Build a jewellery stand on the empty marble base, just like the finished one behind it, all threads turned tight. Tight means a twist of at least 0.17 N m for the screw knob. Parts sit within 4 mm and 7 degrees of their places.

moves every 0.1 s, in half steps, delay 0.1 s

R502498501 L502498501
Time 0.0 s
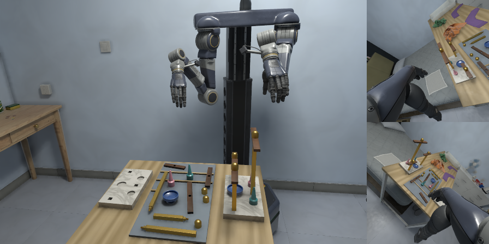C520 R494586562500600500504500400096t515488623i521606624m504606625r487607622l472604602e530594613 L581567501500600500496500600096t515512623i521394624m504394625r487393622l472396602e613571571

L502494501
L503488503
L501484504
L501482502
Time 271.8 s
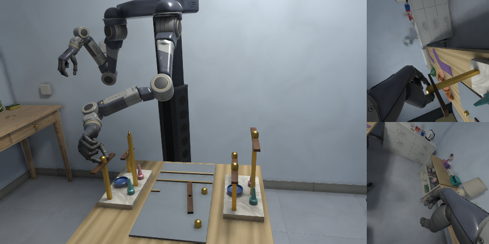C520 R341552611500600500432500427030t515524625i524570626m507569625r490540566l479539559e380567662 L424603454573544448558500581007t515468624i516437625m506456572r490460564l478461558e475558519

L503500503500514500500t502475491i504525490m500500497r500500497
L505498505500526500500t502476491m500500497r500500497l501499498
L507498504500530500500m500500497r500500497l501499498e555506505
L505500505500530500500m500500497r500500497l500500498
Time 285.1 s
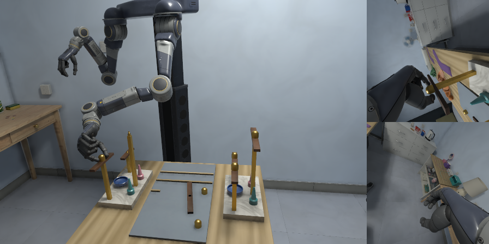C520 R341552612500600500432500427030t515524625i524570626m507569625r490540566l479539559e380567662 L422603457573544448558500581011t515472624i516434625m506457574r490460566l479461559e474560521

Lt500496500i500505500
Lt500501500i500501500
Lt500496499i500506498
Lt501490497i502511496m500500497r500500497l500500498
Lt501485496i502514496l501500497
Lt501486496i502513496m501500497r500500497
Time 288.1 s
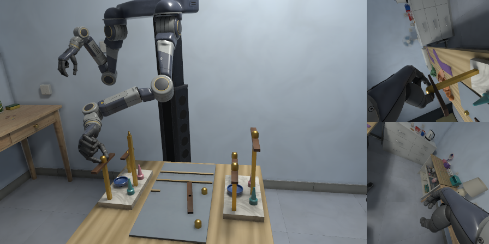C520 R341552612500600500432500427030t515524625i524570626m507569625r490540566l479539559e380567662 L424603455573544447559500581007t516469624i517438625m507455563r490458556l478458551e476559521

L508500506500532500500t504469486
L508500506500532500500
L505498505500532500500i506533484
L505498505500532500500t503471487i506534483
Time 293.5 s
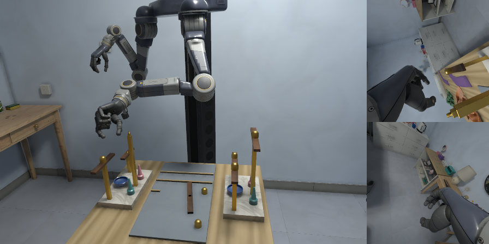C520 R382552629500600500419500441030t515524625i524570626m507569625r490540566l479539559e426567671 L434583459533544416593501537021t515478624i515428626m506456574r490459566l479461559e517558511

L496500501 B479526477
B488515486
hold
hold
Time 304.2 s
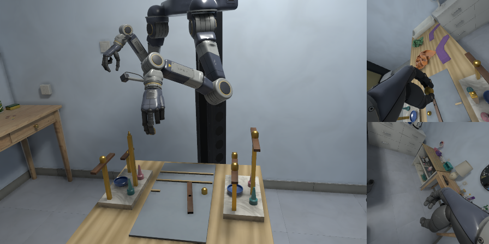C520 R395552633500600500416500446030t515524625i524570626m507569625r490540566l479539559e445567672 L466581463500600500499500600013t515470624i524445625m506439625r490457556l478459551e533564516

L433498581500492500500e447498488
L433500581501492502500e440494487
L433500579502492501500e436492487
L435500578502492499500e429490491
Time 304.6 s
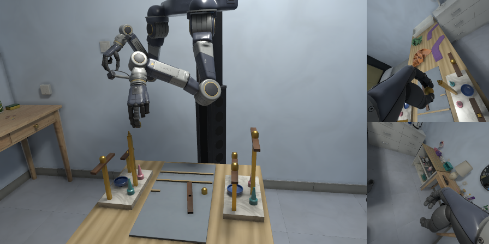C520 R395552633500600500416500446030t515524625i524570626m507569625r490540566l479539559e445567672 L450582481500600500493500600013t515470624i524445625m506439625r490457556l478459551e521564514

L435506578500492500500e429490497
L441528572500494500500
L451552561500494500500
L471578539
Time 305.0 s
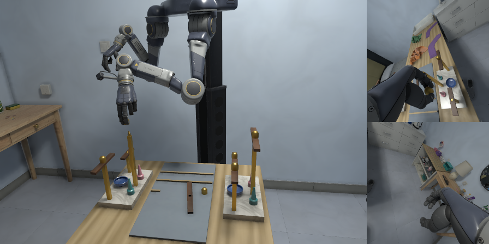C520 R394552633500600500416500446030t515524625i524570626m507569625r490540566l479539559e445567672 L436586497501600499487501599013t515470624i524445625m506439625r490457556l478459551e506563514

L490594515501498502500
L501596502e519518524
L502588499e517512516
L504564499
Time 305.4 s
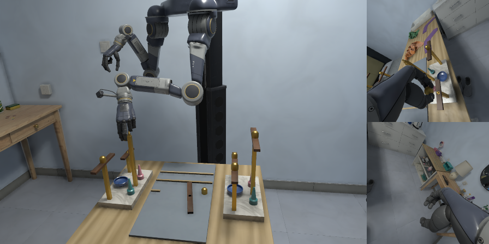C520 R395552633500600500416500446030t515524625i524570626m507569625r490540566l479539559e445567672 L433609501500600499485501599013t515470624i524445625m506439625r490457556l478459551e507567521

L502538501
L502516501t501489497i498505498
Lt500491498i499504499m500506498
hold
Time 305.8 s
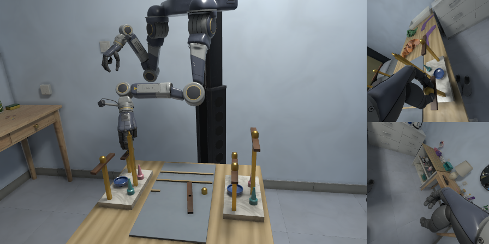C520 R394552633500600500416500446030t515524625i524570626m507569625r490540566l479539559e445567672 L433614501500600500485500599013t515470624i524445625m506439625r490457556l478459551e508568523

L502498499
Li499504498
hold
hold
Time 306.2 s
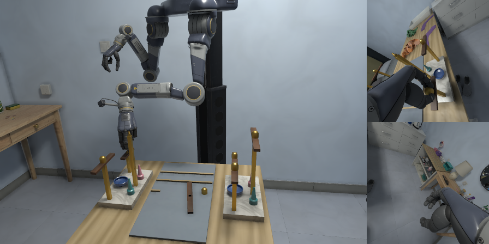C520 R395552633500600500416500446030t515524625i524570626m507569625r490540566l479539559e445567672 L433614501500600500485500599014t514471624i524445625m507439625r490457556l478459551e508568523

hold
hold
L504498499
hold
hold
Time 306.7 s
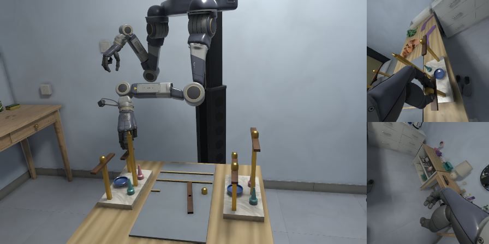C520 R395552633500600500416500446030t515524625i524570626m507569625r490540566l479539559e445567672 L434614501500600500485500599014t514471624i524445625m507439625r490457556l478459551e508568523

hold
L503502497
L503504495t502490497i499503499m499506497
L502504493
L502504493498500501500
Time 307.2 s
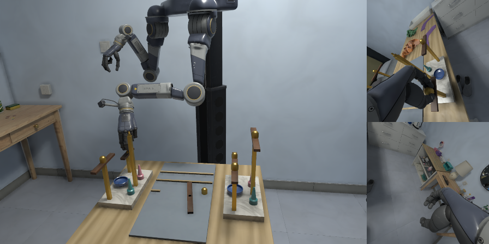C520 R395552633500600500416500446030t515524625i524570626m507569625r490540566l479539559e445567672 L434614500500600500486500599014t515470624i524445625m506439625r490457556l478459551e509568523

hold
hold
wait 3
L502500501t500491498
L502502501499500502500
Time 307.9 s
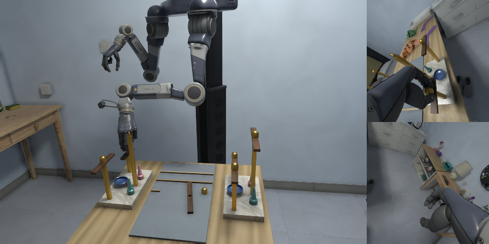C520 R395552633500600500416500446030t515524625i524570626m507569625r490540566l479539559e445567672 L434615499500600499486501599014t515470624i524445625m506439625r490457556l478459551e509568523

L502506501497500503500
L502508501
L502508501
L502508501t499489497
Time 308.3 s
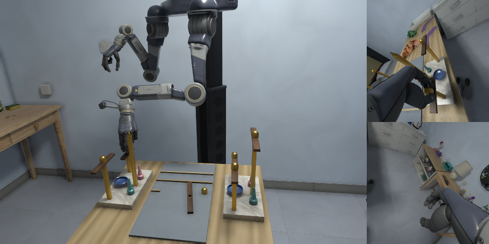C520 R395552633500600500416500446030t515524625i524570626m507569625r490540566l479539559e445567672 L434616500499600497485503599014t515471624i524445625m506439624r490457556l478459551e509568523

L502508499t499488497i499504499m500506498
Lt500487496i499505498
Lt501486496m500507497
hold
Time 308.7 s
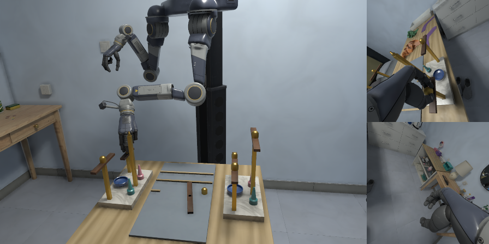C520 R395552633500600500416500446030t515524625i524570626m507569625r490540566l479539559e445567672 L434616499498600497485503599013t514470624i524445625m506439624r490457556l478459551e509568523

Li499504499
hold
hold
L502502501
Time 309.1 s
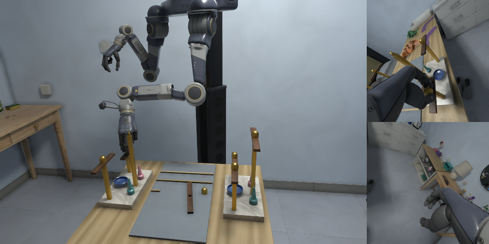C520 R395552633500600500416500446030t515524625i524570626m507569625r490540566l479539559e445567672 L434616499498600497485503599013t514470624i524445625m506439624r490457556l478459551e509568523

L502500501502500499500
L501500498503500495500
L499500498506500490500
L499500498508500490500
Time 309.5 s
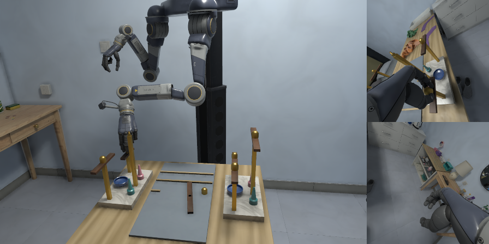C520 R395552633500600500416500446030t515524625i524570626m507569625r490540566l479539559e445567672 L434616499500600498485502599013t514470624i524445625m506439624r490457556l478459551e508568523

L499500498506500490500t501488497m500507498
L500500500504500493500t500489497i499503498m500506498
L500500500503500495500t500490498i499503499
Lt500491498
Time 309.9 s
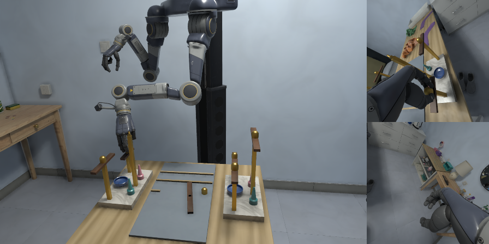C520 R394552633500600500416500446030t515524625i524570626m507569625r490540566l479539559e445567672 L433616499508600502485499599013t514470624i524445625m506439625r490457556l478459551e504566521

hold
Lt501490498
Lt501488497m500507498
Lt501490498m500506498
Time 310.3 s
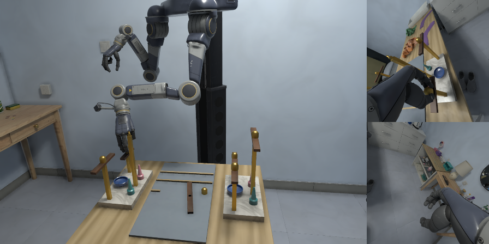C520 R395552633500600500416500446030t515524625i524570626m507569625r490540566l479539559e445567672 L433616499509600503486499599013t514470624i524445625m506439625r490457556l478459551e504566520

Lt501489497m500507497
Lt501488496i499505498m500508497
Lt501486496
hold
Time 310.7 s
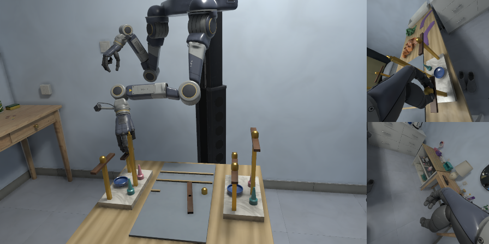C520 R395552633500600500416500446030t515524625i524570626m507569625r490540566l479539559e445567672 L433616499509600503486499599013t514470624i524445625m506439625r490457556l478459551e504566520

L502498499t501491498i499502499m500506498
Lt501490497i499503499m500507497
L502496499t501491498m500506498
hold
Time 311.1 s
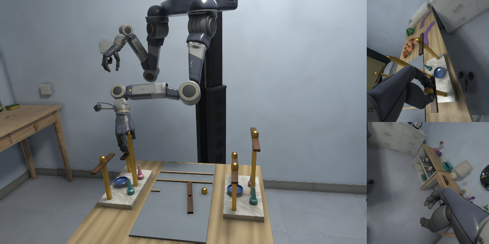C520 R395552633500600500416500446030t515524625i524570626m507569625r490540566l479539559e445567672 L433616499509600503486498599014t514470624i523445625m507438625r490457556l478459551e504566520

hold
hold
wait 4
L502500501499500502500
L503502503
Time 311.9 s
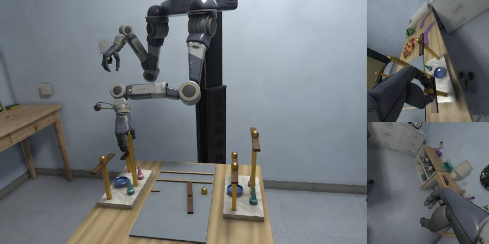C520 R395552633500600500416500446030t515524625i524570626m507569625r490540566l479539559e445567672 L433616499508600503486499599014t514470624i523445625m507438625r490457556l478459551e504566521

L504506501498500501500
L504506501498500501500
L502506501
hold
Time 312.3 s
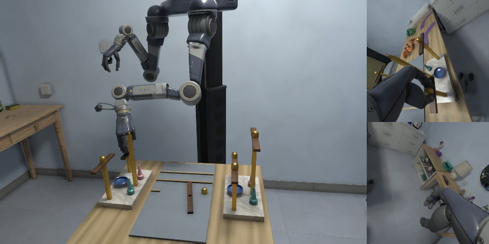C520 R395552633500600500416500446030t515524625i524570626m507569625r490540566l479539559e445567672 L433617500507600501486500599014t514470624i523445625m507438625r490457556l478459551e505566521

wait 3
Li500503499m499507497
hold
hold
L502500499504544501500e543506497
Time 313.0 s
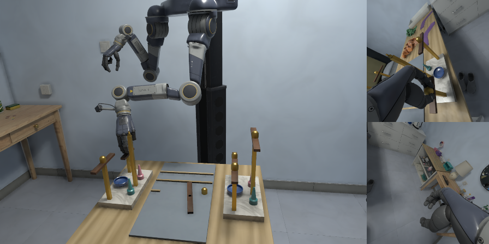C520 R395552633500600500416500446030t515524625i524570626m507569625r490540566l479539559e445567672 L433617500507600501485500599014t514470624i524445625m506439625r490457556l478459551e504566521

L502500499507588502500
L504500501507602502500t500489497e596516511
L504500501507602502500t500488497
L502500501507602502500t500486496i499504498m500507497e574486482
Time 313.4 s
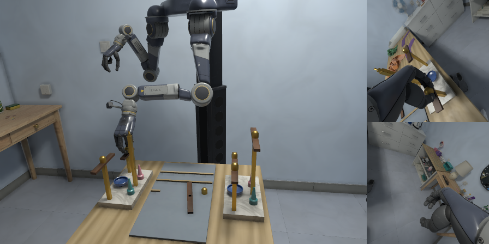C520 R395552633500600500416500446030t515524625i524570626m507569625r490540566l479539559e445567672 L433617499508600502537496593013t515470624i524445625m506439625r490457556l478459551e519569522

L500500500507602502500m500508497
L502500499507598502500
L502500499509592502500t499486496
L504500499509588502500
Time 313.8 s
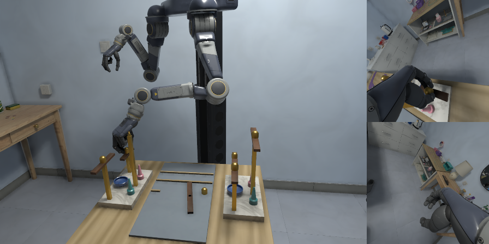C520 R395552633500600500416500446030t515524625i524570626m507569625r490540566l479539559e445567672 L433617500508600501594492532013t516470624i524445625m506439624r490457556l478459551e533559508

L504500499507582502500
L501500498506578500500
L501500498506580500500
L500500500509582502500
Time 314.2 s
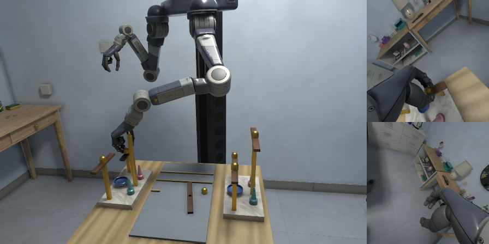C520 R395552633500600500416500446030t515524625i524570626m507569625r490540566l479539559e445567672 L434617500508600500597493478013t516470624i524445625m506439624r490457556l478459551e530548497

L500500500509588502500
L500500500509598502500
L499500502508602500500e383468491
L499500502508604500500
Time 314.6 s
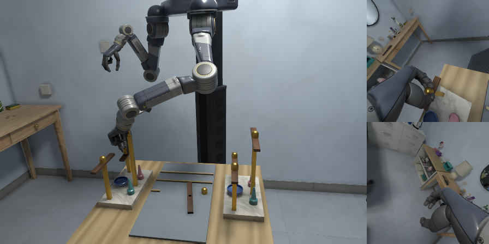C520 R395552633500600500416500446030t515524625i524570626m507569625r490540566l479539559e445567672 L434617499507600501554497416013t516470624i524445625m506439624r490457556l478459551e509542492

L499500502508604500500t498486495m500507497
L499500502509604502500
L499498504506576500500
L500496506502534499500
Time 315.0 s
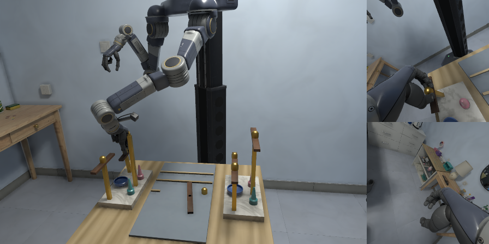C520 R395552633500600500416500446030t515524625i524570626m507569625r490540566l479539559e445567672 L434618499506600502488502401013t516470624i524445625m506439624r490457556l478459551e488537497

hold
Lt497489497i499503499m499507498
L502498501t497491498i499502500m500506499
Lm500506498
